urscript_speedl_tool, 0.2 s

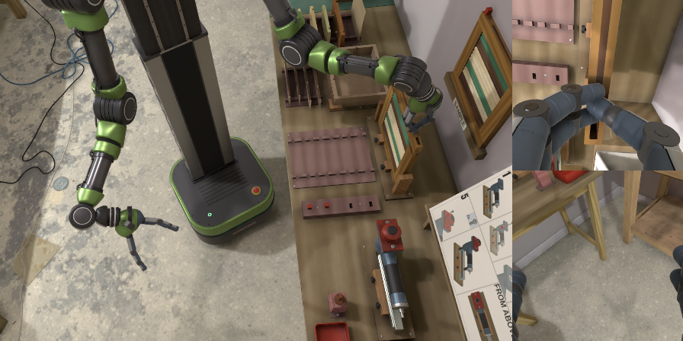R -383 1209 428, 68 56 -48, -61 6 -79, 126, tips 0 -75 146, 12 74 147, -12 74 147. L 415 1085 747, 1 100 -8, 100 0 6, 0, tips 0 -1 142, 12 -2 144, -12 -3 145. Base. Camera 1395, -6 87 49, 100 7 0

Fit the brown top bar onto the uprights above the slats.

speedl(in_tool([0.000, 0.000, 0.000, 0.00, 0.00, 0.00]), a=5) # right
rq_move(0) # right
set_thumb([0.000, 0.000, 0.000]) # right
set_index([0.000, 0.000, 0.000]) # right
set_middle([0.000, 0.000, 0.000]) # right
speedl(in_tool([-0.004, 0.001, 0.012, 0.00, 0.00, 0.00]), a=5) # left
rq_move(255) # left
set_thumb([0.000, 0.000, 0.000]) # left
set_index([0.000, 0.000, 0.000]) # left
set_middle([0.000, 0.000, 0.000]) # left
set_base([0.000, 0.000, 0.00])
